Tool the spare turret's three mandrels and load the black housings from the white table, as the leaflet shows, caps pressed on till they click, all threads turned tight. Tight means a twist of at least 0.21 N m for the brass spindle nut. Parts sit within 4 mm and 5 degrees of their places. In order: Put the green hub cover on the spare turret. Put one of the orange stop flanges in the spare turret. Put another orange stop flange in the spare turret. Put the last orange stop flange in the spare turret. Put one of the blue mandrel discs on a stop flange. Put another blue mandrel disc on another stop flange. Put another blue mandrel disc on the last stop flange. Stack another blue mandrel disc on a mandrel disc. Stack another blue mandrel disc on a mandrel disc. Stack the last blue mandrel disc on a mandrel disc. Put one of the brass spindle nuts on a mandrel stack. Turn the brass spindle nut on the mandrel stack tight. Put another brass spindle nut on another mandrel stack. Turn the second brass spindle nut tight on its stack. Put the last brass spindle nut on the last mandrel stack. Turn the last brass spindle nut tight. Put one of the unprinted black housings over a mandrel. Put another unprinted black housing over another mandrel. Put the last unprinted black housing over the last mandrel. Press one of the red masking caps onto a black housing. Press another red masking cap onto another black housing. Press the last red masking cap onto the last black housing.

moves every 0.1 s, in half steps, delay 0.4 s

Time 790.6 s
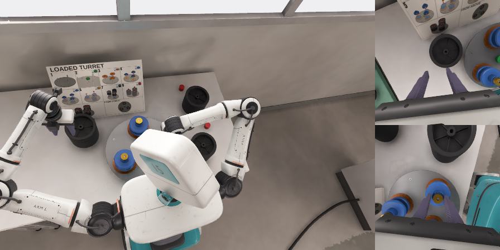C562 R530763342500600500536500407041e601686364 L421749348499600500600501508057e400701278

R500500500500394500500
R500500500500394500500e492526510
R500500500500394500500
R500500500500392500500
R500500500500392500500e493520506
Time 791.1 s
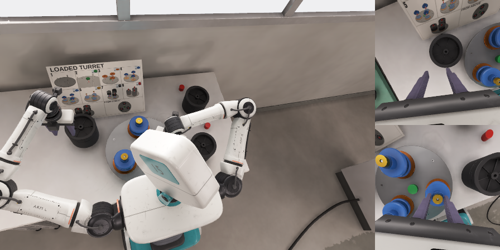C562 R530763342500600500598500480041e601694368 L421749347500600500600500509057e400701278

R500500500503394499500
R500500500502402501500
R500502500500438500500
hold
R500500500
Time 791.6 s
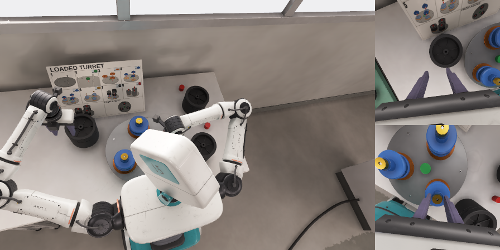C562 R530763342500600500569500573041e600701370 L421749348499600500600501508057e400701278

R500498500500500500477
hold
R502500501
hold
hold
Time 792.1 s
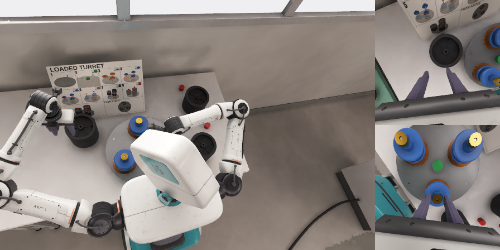C562 R530763342500600500537500593041e599704371 L421749347499600500600500509057e400701278

hold
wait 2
R502500501501544498500
R502500501501588498500e505472493
R502500501501604498500
R500500500500604500500
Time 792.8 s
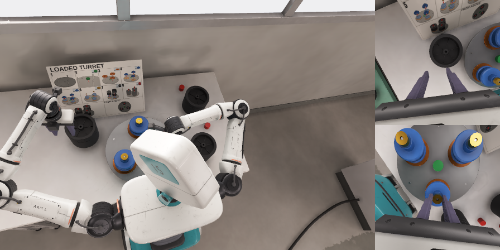C562 R530763342499600500537500593030e599704371 L421749347499600500600500508057e400701278

R500500500500604500500
R500500500500604500500e503472491
R500500500500604500500
R500500500500604500500
R500500500500604500500e502472488
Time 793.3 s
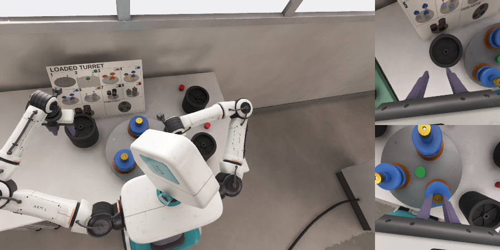C562 R530763342500600500593500537030e600699370 L421749348499600500600501508057e400701278

R500500500500604500500
R498500499500604500500
R497500501500604500500e499470485
R497500501500604500500
R497500501500604500500
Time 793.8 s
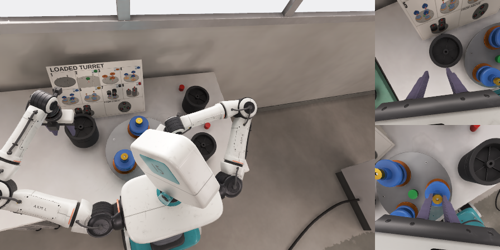C562 R530763342500600500582500443030e601692367 L421749347499600500600501508057e400700278

R497500501500602500500e500468483
R497500501500602500500
R497500501502604501500
R497500501502604501500
R497500501502604501500e496464475
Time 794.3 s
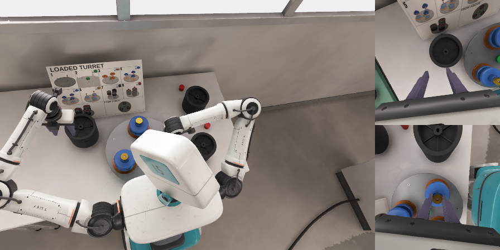C562 R530763342500600500498500400030e601685363 L421749347499600500600501509057e400701278

R499500504502604501500
R499500504500604500500
R499500504500598500500e491464471
R499500504502562501500
R499500504503522499500
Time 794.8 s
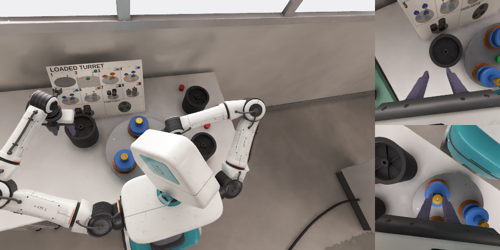C562 R530763342500600500416500446030e601676358 L421749347499600500600501508057e400701278

hold
hold
R499500502500544500500
R499500502500578500518
R499500502500558500500
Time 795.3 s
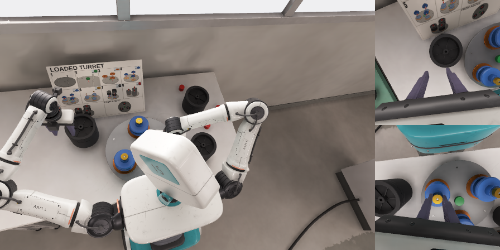C562 R530763342500600500400500498030e599669353 L421749347499600500600501508057e400701278

R499500502500522500500
R500500500
hold
hold
R502484505500494500500
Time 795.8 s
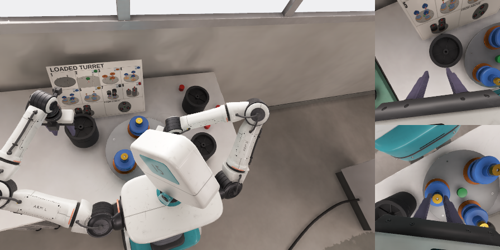C562 R530763342500600500406500535048e598666350 L421749347499600500600500508057e400701278

R507466515500482500496
R522464540500454500500
R535472566500424500500
R544486584500408500500
R547496587502402501500e553554524
R545502587503400499500e544550518
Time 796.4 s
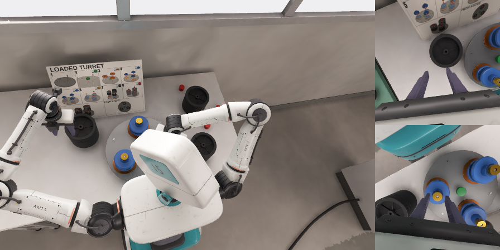C562 R530760344500600500405500530048e601666349 L421749347500600500600500508057e400701278

R545504587503402499500e537548516
R546504589501402498500e533546514
R546504589500400500500e528542510
R545504587502400501500e523538508
R545502587503400499500e516534508
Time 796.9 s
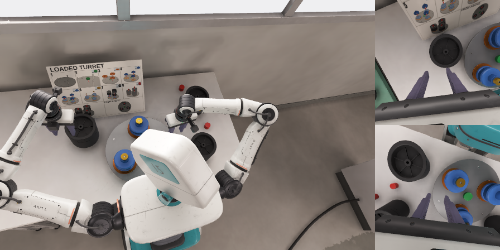C562 R541756365500600500413500450044e616680356 L421749347499600500600500508057e400701277

R545502587503400499500e507528509
R545504587500400500500e503526510
R545504587502400501500e498524512
R545502587503400499500e491520514
R545502587503400499500e484518515
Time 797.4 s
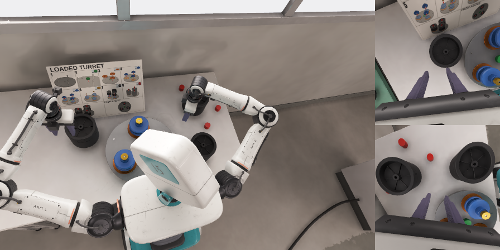C562 R554757389500600500488500401044e623692359 L421749347499600500600500509057e400701278

R540502583503404499500e479516516
R532502565503426499500e480512514
R520502544503450499500e484506509
R509500522502474501500
hold
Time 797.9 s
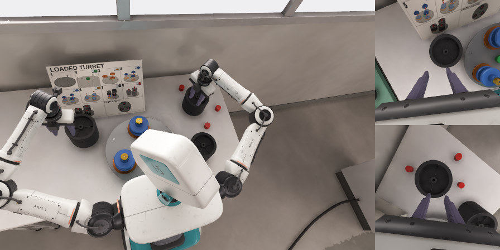C562 R566757413500600499573500432044e622698363 L421749347499600500600501508057e400701278

hold
R500500500501500498500
hold
R500504500
R500522500
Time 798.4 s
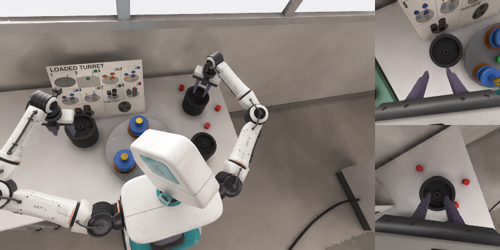C562 R571758423499600500594501467044e618700365 L421749347499600500600500509057e400701278

R502542501
R500548500
R500542500
R501524498
hold
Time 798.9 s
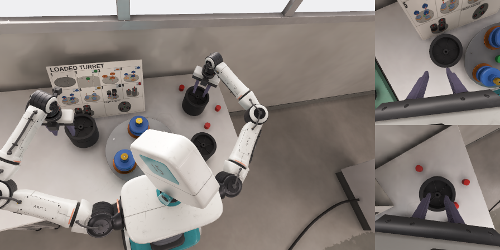C562 R571760423500600500594500467044e618701365 L421749347499600500600500508057e400701278

R500500500
R499500502500500500460
R500500500500500500460
R500500500500500500460
hold
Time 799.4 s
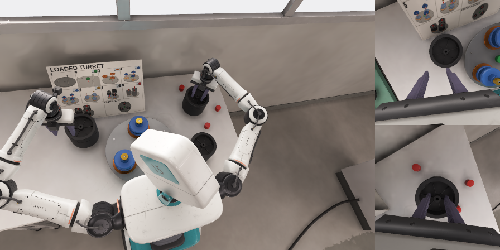C562 R571768423500600500594500467044e620704366 L421749347499600500600501508057e400701278

R500498500500500500465
hold
hold
hold
hold
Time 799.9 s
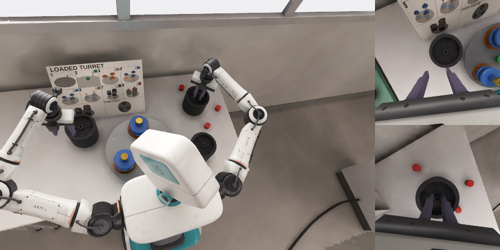C562 R571768423500600500594500467023e619704366 L421749347499600500600501508057e400701278

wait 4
R500498500
hold
hold
R498480499
R492462497
R472446483
R450438469
R430440457
R424450453e471466498
R421454449
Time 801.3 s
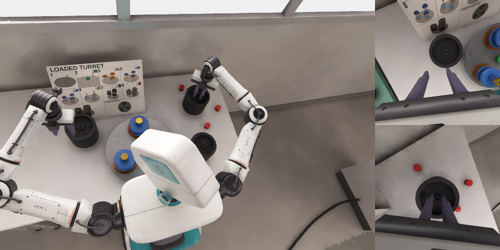C562 R571765423500600500594500467023e619703365 L421749348499600500600501508057e400701278

R421454449
R421454449
R422454450
R422454452
R420454451
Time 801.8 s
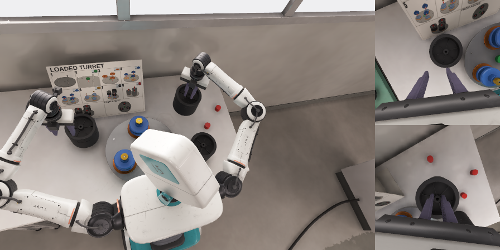C562 R553750412500600500594500467023e611694366 L421749348499600500600501509057e400701278

R420454451e438466490
R421454449
R422454450
R422456452
R420456451
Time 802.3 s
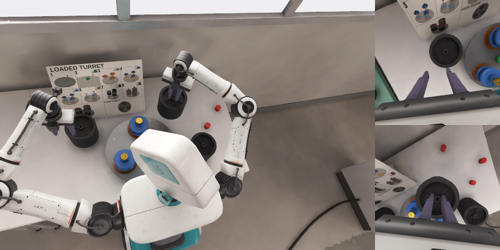C562 R532738398501600500594500466023e597687365 L421749348499600500600501508057e401701278

R421460449
R427480454
R437502462
R460520477
R483526489
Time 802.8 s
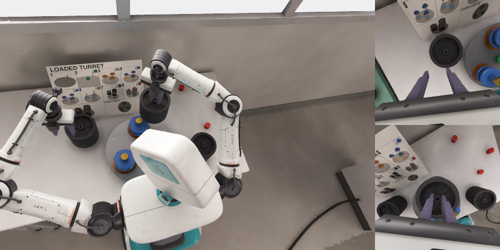C562 R510726384501600500594499466023e578680361 L421749348499600500600501508057e400701278

R495518496
R500506500
hold
hold
R502516501e508498501
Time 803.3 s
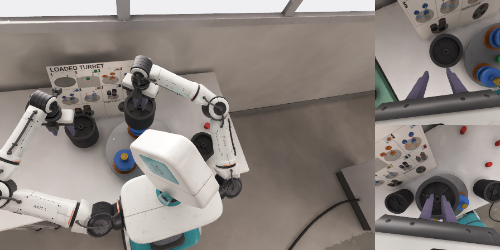C562 R496727376500600500594500467023e566680357 L421749348499600500600501508057e400701278

R503534499
R503548499
R500558500
R500562500
R500562500
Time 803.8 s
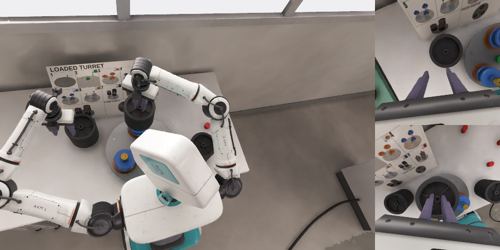C562 R496729376500600500594500467023e567680358 L421749347499600500600500508057e400701278

R500562500
R500558500
R500544500
R500528500500500500518
R501512498
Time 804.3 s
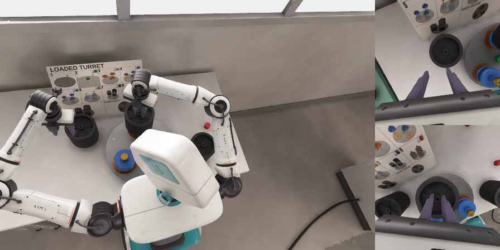C562 R496745376500600500594500467023e570686362 L421749348500600500600500508057e400701278

hold
hold
R500502500
hold
hold
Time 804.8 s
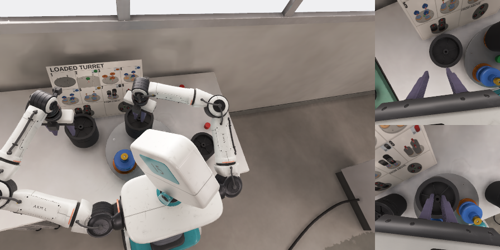C562 R496756376500600500594500467023e570690365 L421749347499600500600500509057e400701278

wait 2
R504482500
R511462498500498500500
R536448490500494500500
R564448481500490500504e563466496
R587466477500488500500
R600488471500486500500
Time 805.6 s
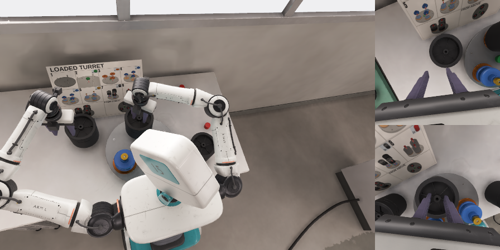C562 R497755376500600500594500467041e571690365 L421749348499600500600500508057e400701278

R605508470498484499500
R605518470499484497500
R605524470499484497500
R605524470498486499500e601520480
R605524468498486499500
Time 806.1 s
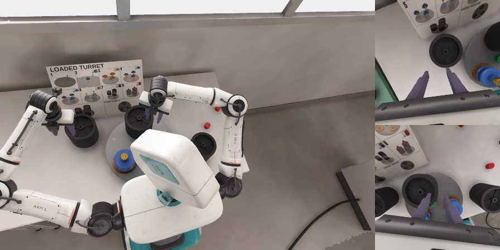C562 R515745370499600501597501476045e590684364 L421749347500600500600500508057e400701277

R605522468499484497500
R605522470499484497500
R605524470499484497500
R603524470499484497500e594544443
R598522472499486497500e586544436
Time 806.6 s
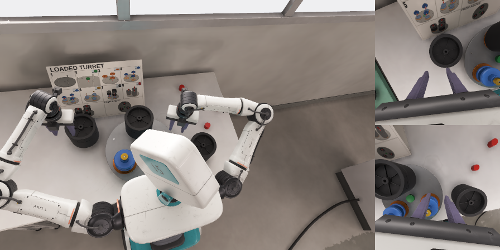C562 R543750363499600501599501490045e619690360 L421749347500600500600500508057e400701278

R577518477499490497500
R552514485497492497500
R526506493
R509502499
hold
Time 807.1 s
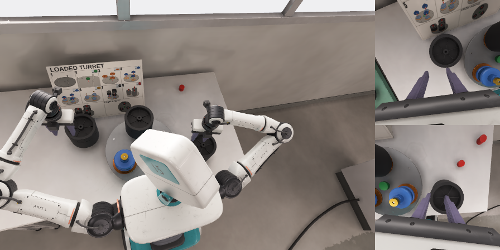C562 R571756355499600501600501505045e645702346 L421749347500600500600500508057e400701278

R500500500500500500500
hold
R500504500
R501522498
R499542497
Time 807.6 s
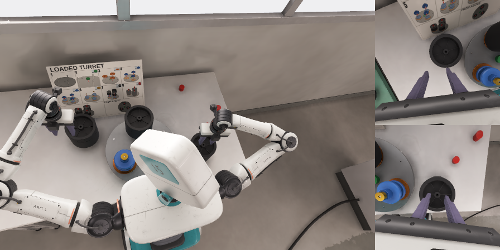C562 R578758353500600500600500508045e651706341 L421749347500600500600500509057e400701278

R498546499
R500540500
R500522500
R500506500
hold
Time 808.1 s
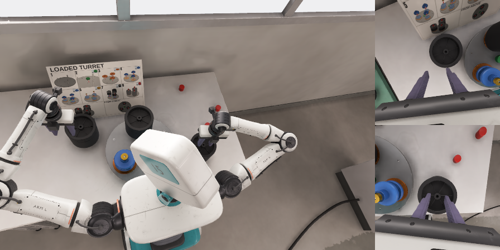C562 R578764352500600500600500508045e651708341 L421749347499600500600501508057e400701278

R500500500500500500460
R500500500500500500460
R500500500500500500460
R500500500500500500462
hold
hold
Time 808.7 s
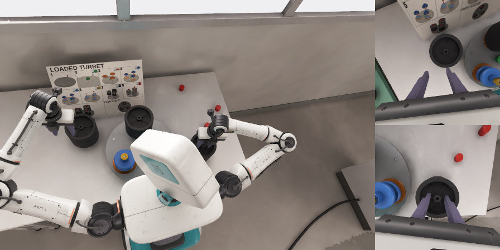C562 R578768352500600500600500508045e652710341 L421749347499600500600501508057e400701278

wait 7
R500502500
hold
hold
R500484500
R500462500
R496430500e490470505
R492406499e485456507
R484396496e474448514
R474400495e465444519
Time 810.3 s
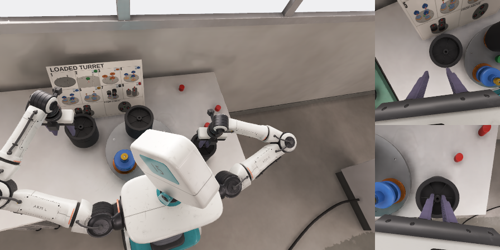C562 R578767352500600500600500508023e652709341 L421749348499600500600501508057e400701278

R457408490
R439418486
R423438484
R409458481e420436526
R401478480e413442523
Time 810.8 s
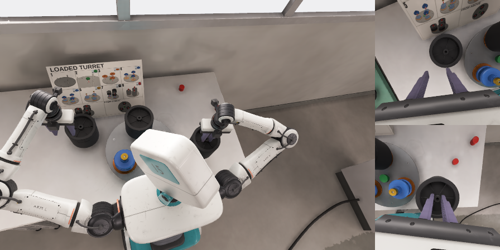C562 R575743352500600500600500508023e646698344 L421749348499600500600501508057e400701278

R397490479e409452522
R397496479e408460519
R403498479e410466514
R425500485e431478507
R450500490
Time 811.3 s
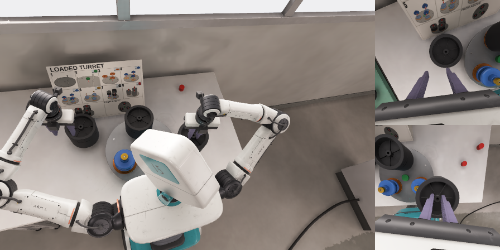C562 R553729347501600500600499508023e625680352 L421749347499600500600501509057e400701278

R475500497
R494498500
hold
hold
R500516500
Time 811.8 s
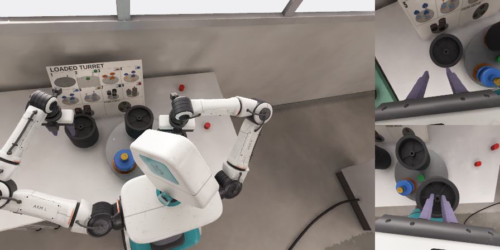C562 R531728342501600500600499508023e604672355 L421750347499600500600501509057e400701278

R500536500
R500550500
R502558501
R502562501e501516513
R500560500e498514510
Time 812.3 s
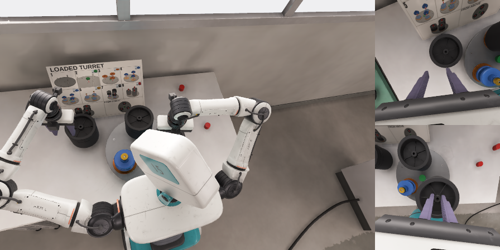C562 R530729342500600500600500508023e603673355 L421749347499600500600501508057e400701278

R500558500
R500556500
R500544500
R501530498500500500518
R501512498
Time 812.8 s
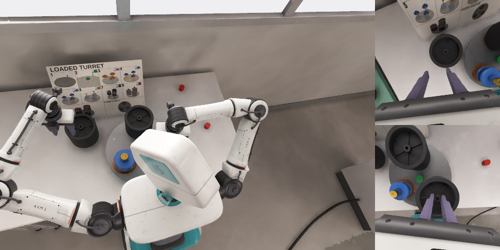C562 R530745342500600500600500508023e603678359 L421749348499600500600501508057e400701278

hold
hold
hold
hold
R500500500
